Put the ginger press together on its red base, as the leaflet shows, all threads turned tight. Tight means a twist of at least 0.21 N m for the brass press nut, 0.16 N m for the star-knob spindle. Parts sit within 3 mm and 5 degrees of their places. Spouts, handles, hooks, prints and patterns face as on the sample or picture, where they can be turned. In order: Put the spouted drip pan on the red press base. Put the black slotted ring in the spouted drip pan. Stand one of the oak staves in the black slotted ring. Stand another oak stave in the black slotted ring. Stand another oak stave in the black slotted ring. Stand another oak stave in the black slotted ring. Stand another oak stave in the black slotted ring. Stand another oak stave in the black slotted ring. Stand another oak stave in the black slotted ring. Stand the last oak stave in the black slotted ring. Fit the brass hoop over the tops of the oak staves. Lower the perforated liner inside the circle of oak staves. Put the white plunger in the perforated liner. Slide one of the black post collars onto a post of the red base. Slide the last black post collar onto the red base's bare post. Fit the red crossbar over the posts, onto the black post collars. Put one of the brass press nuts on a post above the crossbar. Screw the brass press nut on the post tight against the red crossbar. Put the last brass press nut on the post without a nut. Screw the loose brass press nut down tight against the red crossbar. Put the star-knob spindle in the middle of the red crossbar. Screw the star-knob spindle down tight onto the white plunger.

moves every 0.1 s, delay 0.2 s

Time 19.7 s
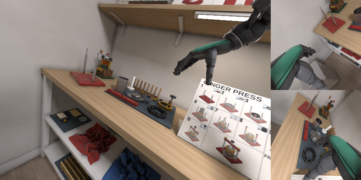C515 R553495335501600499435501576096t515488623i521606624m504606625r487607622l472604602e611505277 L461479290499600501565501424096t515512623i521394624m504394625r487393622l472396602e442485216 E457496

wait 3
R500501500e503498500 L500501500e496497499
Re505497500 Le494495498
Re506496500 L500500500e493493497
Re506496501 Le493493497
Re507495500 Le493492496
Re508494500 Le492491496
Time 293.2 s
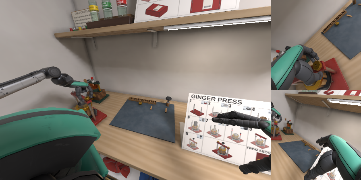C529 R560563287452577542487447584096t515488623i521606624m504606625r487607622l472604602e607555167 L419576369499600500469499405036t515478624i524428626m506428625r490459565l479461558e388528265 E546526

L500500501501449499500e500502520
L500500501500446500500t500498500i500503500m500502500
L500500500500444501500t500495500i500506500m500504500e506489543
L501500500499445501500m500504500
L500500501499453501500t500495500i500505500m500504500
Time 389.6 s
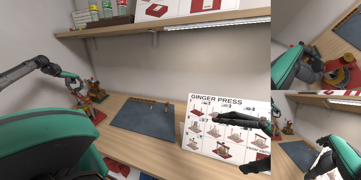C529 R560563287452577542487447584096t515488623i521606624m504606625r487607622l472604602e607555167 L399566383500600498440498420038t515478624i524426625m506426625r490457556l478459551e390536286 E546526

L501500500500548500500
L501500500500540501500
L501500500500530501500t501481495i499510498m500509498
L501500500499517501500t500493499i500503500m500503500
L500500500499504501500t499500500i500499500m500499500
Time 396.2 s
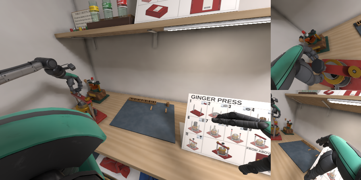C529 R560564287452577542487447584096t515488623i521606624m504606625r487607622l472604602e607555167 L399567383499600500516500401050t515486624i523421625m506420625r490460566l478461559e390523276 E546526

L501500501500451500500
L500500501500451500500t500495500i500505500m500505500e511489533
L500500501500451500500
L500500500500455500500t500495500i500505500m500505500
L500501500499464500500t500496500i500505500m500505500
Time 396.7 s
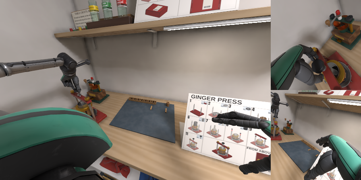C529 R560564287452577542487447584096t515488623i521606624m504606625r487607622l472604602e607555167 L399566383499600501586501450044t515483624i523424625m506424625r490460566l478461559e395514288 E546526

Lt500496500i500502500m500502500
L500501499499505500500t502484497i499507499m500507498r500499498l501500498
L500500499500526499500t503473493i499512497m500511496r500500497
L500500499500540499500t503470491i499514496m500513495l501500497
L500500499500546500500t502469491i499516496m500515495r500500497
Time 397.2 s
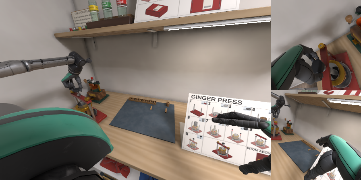C529 R560564287452577542487447584096t515488623i521606624m504606625r487607622l472604602e607555167 L399567383499600500593501463038t516480624i523427625m506427625r490460564l479461558e397514292 E546526

L500500500500548500500t502470491r500500497l500500498
L500500500500549499500r500500497l500500498
L500500500500550499500t501472492i498515497m499514496r500500497l500499498
L500500500501549500500t501474493i498514497m499513496r500500497l501499498
L500500500501549500500t501476494i498513498m500512497l500499498
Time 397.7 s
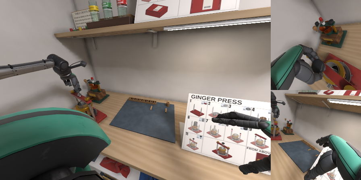C529 R560564287452577542487447584096t515488623i521606624m504606625r487607622l472604602e607555167 L399567383499600499532499405037t516479624i524427625m506427625r491460560l479460554e391519277 E546526

L500500500500549500500t501478494i498512498m500511497r500499498l500499498
L500500500500549500500t501479495
L500500500500549500500t501480495i499511497m500510497r499499499l500499498
L500500500500550500500t501481496i499511498r499499499
L500500500500550500500t501482496i499510498
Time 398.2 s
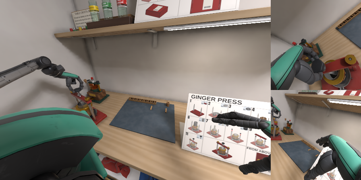C529 R560564287452577542487447584096t515488623i521606624m504606625r487607622l472604602e607555167 L399567383499600500447499415038t515480624i524427625m506427625r490459557l479459552e389534283 E546526

L500500500500549500500t501481496r500499499
L500500500500544501500t501490498i499505499m500505499
L500500500500536501500t500499500i500500499m499500500r500500501
L500500499500518501500t500501500i500499500m500499500r500501501
L500500499500494501500t499501500i500498500m500498500
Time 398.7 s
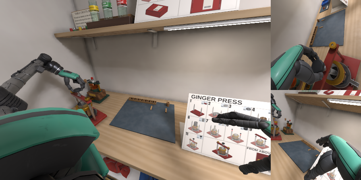C529 R560564287452577542487447584096t515488623i521606624m504606625r487607622l472604602e607555167 L399567384499600500402499480039t516481624i524426625m506427625r490458556l478458551e399536306 E546526

L499499499500474501500t499501500i500497501m500497500
L499499499500460500500t500502500i500497500m500497500
L499500499500453500500t500505500i500496500m500496500r500500502l501502502
L500500499500451500500t500503500r500501506l501502505
L500500500500451500500l500501504
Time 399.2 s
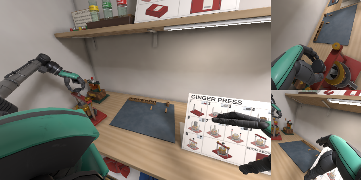C529 R560564287452577542487447584096t515488623i521606624m504606625r487607622l472604602e607555167 L399567384498600499421498438047t515484625i524423625m506423625r490459558l478459551e392536292 E546526

L500500500501451500500r500500503l500501503e494483464
L500500500501451500500r500500502l500500502
L500499500501451500500r500500502
L501499500501451500500l500500502e507466493
L501499500501451500500r500500502
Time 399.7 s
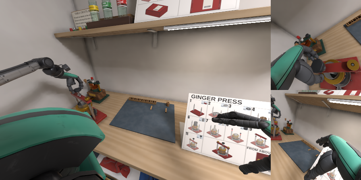C529 R560563287452577542487447584096t515488623i521606624m504606625r487607622l472604602e607555167 L399567383499600499498499400051t515486625i524421625m506421625r490460564l479460556e390524276 E546526

L500500501500451500500l500500502
L500500501500451500500
L501500501500451500500t500495500i500505500m500505500l501500502
L500500501500451500500e511496536
L500500500500456500500t500495500i500505500m500505500
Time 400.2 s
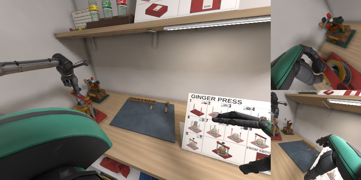C529 R560563287452577542487447584096t515488623i521606624m504606625r487607622l472604602e607555167 L399567383499600500576501435049t515486625i524422625m506422625r490460566l479460559e396511284 E546526

L500500500500464500500t500495500i500505500m500505500
L500501500500476500500t500499500i500501500m500501500
L500501499500489499500t501488498i499505499m500505498r500499499l500500499
Lt503477494i498510497m500510496r500500497l500500497
L500500499t504469491i498514497m500514495
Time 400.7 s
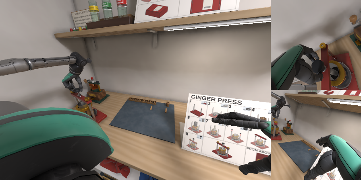C529 R560564287452577542487447584096t515488623i521606624m504606625r487607622l472604602e607555167 L399567383499600501599501483040t514482625i524427625m506426625r490460566l479461560e399513297 E546526

Lt503471492r500500497
Lt503470491i498516496m500515495r500500497l501500498
L500500500500501500500t503471492r500500497l501500498
L500500500500510500500t503472492i498515497m499514496r500500497l500500498
L500499500500522500500t503474493i499514497m499513496r500500497l500500498
L500500500500535500500t502475494i499513498m500512497l500500498
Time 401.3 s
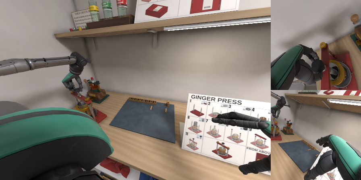C529 R560564287452577542487447584096t515488623i521606624m504606625r487607622l472604602e607555167 L399567383499600501598501482038t515480624i524427625m506428625r491460561l479460555e399512295 E546526

L500500500500544500500t501477494i499512497m500511497r500499498l500499498
L500500500500548500500t501478494m500510497l500499498
L500500500500549500500t501480495i499511498m500510497
L500500500500549500500i499510498r499499499l500499499
L500500500500548500500t501479495i499511498l500499499
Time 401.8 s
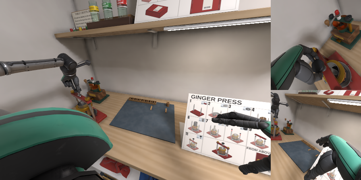C529 R560564287452577542487447584096t515488623i521606624m504606625r487607622l472604602e607555167 L399567383499600500562500422038t516480624i524427625m506428625r491459558l479460552e393514279 E546526

L500500500500548499500r499499499
L500500500500549499500
L500500500500549500500
L501500500500549501500r500498499
L501500499500550500500
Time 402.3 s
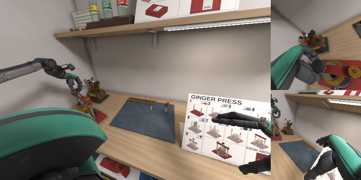C529 R560564287452577542487447584096t515488623i521606624m504606625r487607622l472604602e607555167 L399567383500600500480500402038t516480624i524427625m506428625r490458556l478458551e389529278 E546526

L500500499500550500500
L500500500500549501500
L500500500500547501500t500484497i499508499m500508498
L500500499500540500500t500494499i499503499m500503499
L500500499500529500500t499500500i500499500m500499500
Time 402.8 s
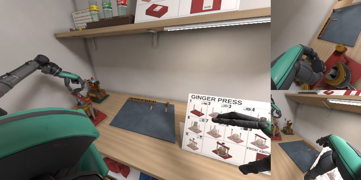C529 R560564287452577542487447584096t515488623i521606624m504606625r487607622l472604602e607555167 L399567384499600500411499454038t516480624i524427625m506427625r490457556l478458551e395536299 E546526

L500500499499506501500t500501500i500498500m500498500
L500500499499483501500t500501500i500498500m500498500
L499499499500466501500t500501500i500497500m500497500
L499499499500456500500t500504500i500495500m500495500r500501501l500501501
L500500499500451500500i500496500r500501502l501502503
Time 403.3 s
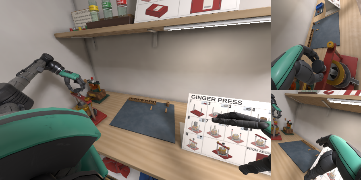C529 R560564287452577542487447584096t515488623i521606624m504606625r487607622l472604602e607555167 L399567384499600499405498468043t515483625i524425625m506425625r490457556l478458551e395536299 E546526

L500500500501450500500t500503500r500502506l501502505
L500500500501450500500r500501504
L500499500501451500500r500501507
L501499500501451500500t500499500r500501505l500500502e502469478
L501499500501451500500r500501503
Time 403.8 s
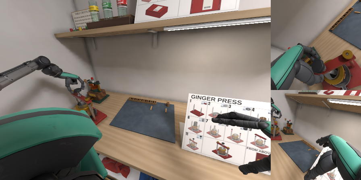C529 R560564287452577542487447584096t515488623i521606624m504606625r487607622l472604602e607555167 L399568383499600499464499407051t515486625i524421625m506421625r490459561l479461556e389528278 E546526

L501500500501451500500r500500502l500500502
L501499500500451500500r500500501e512469510
L500500500500451500500l500500502
L500500501500451500500t500497500i499503500m500503500
L500500501500451500500t500495500i499505500m500505500
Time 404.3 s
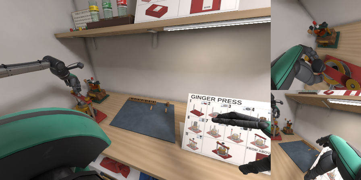C529 R560564287452577542487447584096t515488623i521606624m504606625r487607622l472604602e607555167 L399567383499600499549500413050t515486625i524421625m506421625r490460566l478461558e394512279 E546526

L500500500500452500500t500495500i500505500
L500500500500459500500t500495500i500505500m500505500
L500500500500471500500t500501500i500505500m500505500
L500500500500493500500t501490498i499505499m500504499r500500499l501500499
L500500500500516499500t502478495i499509498m500509497r500500497l501500497
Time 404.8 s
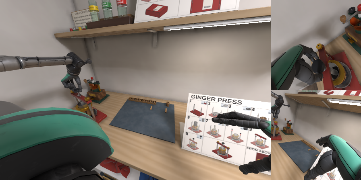C529 R560564287452577542487447584096t515488623i521606624m504606625r487607622l472604602e607555167 L399567383499600500597501475041t514482625i524426626m506426625r490460566l478461559e400509295 E546526

L500500499500534499500t503469491i499513497m500512495
L500500499500544500500r500500497
L500500500500548500500t502469491i498515497m500514496r500500497l501499498
L500500500500549500500t502470491l501499498
L500500500500549500500t502472492i498514497m500514496r500500497l500499498
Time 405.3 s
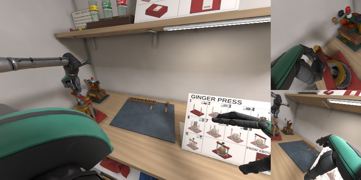C529 R560564287452577542487447584096t515488623i521606624m504606625r487607622l472604602e607555167 L399567383499600500576501435037t515479624i524427625m506427625r490460563l479461556e396510283 E546526

L500500500500549500500t502474493i499513497m500512496r500500497l500500498
L500500500500549499500t501477494i499512497m500511496l500500498
L500500500500549499500t501479495i499511498m500510497r500499497l500499498
L500500500500549500500t501481496i499510498m500509498l500499498
L500500500500550501500i499509498
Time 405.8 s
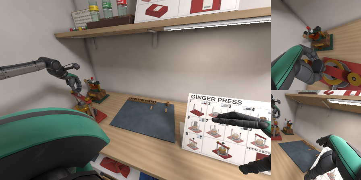C529 R560564287452577542487447584096t515488623i521606624m504606625r487607622l472604602e607555167 L399567383500600500498500400037t515480624i524428625m506427625r490460559l479460553e390524276 E546526

L500500500500550501500t500482496m500508498r499499499l500499499
L500500500500549500500
L500500500500549500500r500499499
L500500500500548501500t500486497i499507499m500507498
L500500500500540501500t500495500i500502500m500502500
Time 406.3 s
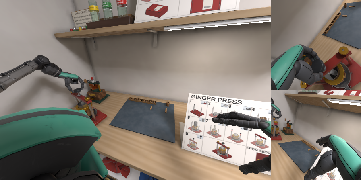C529 R560564287452577542487447584096t515488623i521606624m504606625r487607622l472604602e607555167 L399567383500600500421500439038t515480624i524427625m506427625r490458556l478458551e393535294 E546526

L500500500500530501500t500501500i500499500m500499500r500501500
L500500500499517501500t500501500i500499500
L499501499499506501500t500501500i500498500m500498500
L499500499t499501500i500497500m500497500
Lt499505500i500495500m500494500r500500502l500501501
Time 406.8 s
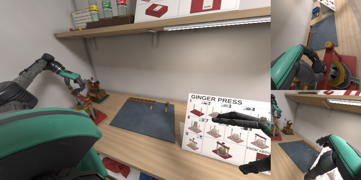C529 R560564287452577542487447584096t515488623i521606624m504606625r487607622l472604602e607555167 L399567384499600500401499489042t516483625i524426626m506426625r490459556l478458551e401535309 E546526

L500500500t500504500l500502503
Lt500502500m500497500r500501506l501502505
L500500500500496500500r500501504l500501503
L500500500500486500500l501502503
L499499500500474500500i499500500r500500502l501501503
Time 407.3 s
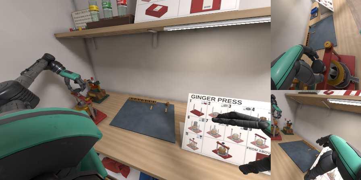C529 R560564287452577542487447584096t515488623i521606624m504606625r487607622l472604602e607555167 L399568384499600500401499488051t515486625i524421626m506420626r490460560l478460555e400535308 E546526

L499499499500462500500l501501503
L500499499500454500500r500500502
L500500499501451500500r500500502
L500500499501451500500l500500501
L500500500501451500500r500500502
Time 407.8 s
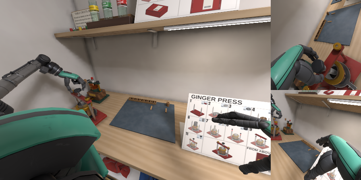C529 R560564287452577542487447584096t515488623i521606624m504606625r487607622l472604602e607555167 L399568384499600499425498434051t515486625i523421625m506420626r490460564l479461558e391534288 E546526

L500499500501451500500
L501499500501451500500
L501499500500451500500e509462493
L501499500500451500500
L500499501501451500500
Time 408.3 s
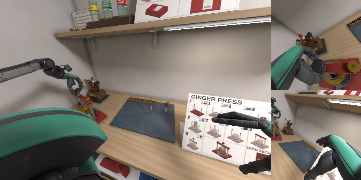C529 R560564287452577542487447584096t515488623i521606624m504606625r487607622l472604602e607555167 L399568383499600500504500400051t515486625i523421625m506420626r491460566l479461559e391518275 E546526

L500500501501451500500
L500500501500451499500t500495500i500504500m500505500
L500500500500450499500i500505500
L500500500500453500500t500495500i500505500m500505500
L500501500500462500500t500495500i500505500m500505500
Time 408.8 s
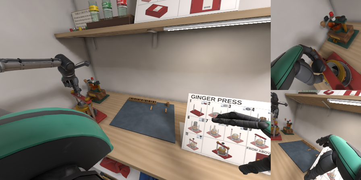C529 R560564287452577542487447584096t515488623i521606624m504606625r487607622l472604602e607555167 L399568383500600500580500439047t515484625i523423626m506423626r491460566l479461559e399506287 E546526

L500501500499478500500t500497499i500502499m500502499
L500500499499501500500t502485497i500507499m500506498r500499498l500499499
L500500499500522500500t503474493i499511497m500511496r500500497l501500497
L499500499500537499500t503470492i499514497m500513496
L499500499500545499500i498514497r500500497l501500497
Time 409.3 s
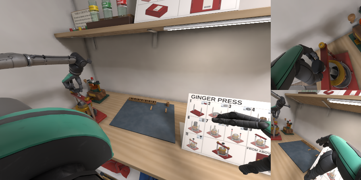C529 R560564287452577542487447584096t515488623i521606624m504606625r487607622l472604602e607555166 L399568383499600500596501471039t515481624i524427625m506427625r491460565l479461559e401506292 E546526

L500500500500549500500t502470492i498515497m500514496r500500497
L500500500500549500500t502471492l500500498
L500500500500549499500t502473492m500513496r499500497l500500498
L500500500500549499500t501475493i498514497m499512496l500500498
L500500500500549500500t501477494i499513497m499511497r500499497l500499498
